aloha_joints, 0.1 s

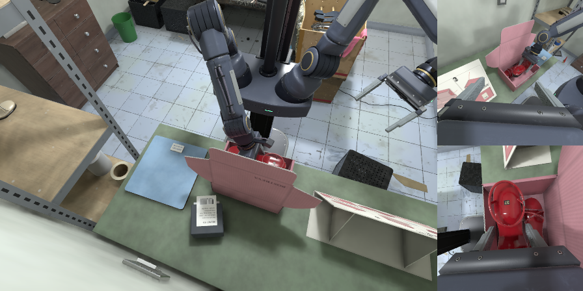R joints -29 52 -4 94 13 35 106, 457 89 146, -5 40 -91, 100 -1 -5, 67. L joints 27 -11 -20 105 36 79 80, 351 363 420, 54 -58 -61, -69 -72 7, 110. Torso joints 583. Base. Camera 880 119 933, -47 -22 -85, -35 94 -5
[0.468, -0.200, -0.341, 1.828, 0.622, 1.376, 1.401, 1.00, -0.499, 0.908, -0.067, 1.642, 0.232, 0.609, 1.858, 0.61, 0.583, 0.000, 0.000, 0.000]

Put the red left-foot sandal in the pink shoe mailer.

[0.468, -0.200, -0.341, 1.828, 0.622, 1.375, 1.401, 1.00, -0.487, 0.933, -0.062, 1.646, 0.236, 0.583, 1.845, 0.52, 0.583, 0.000, 0.000, 0.000]
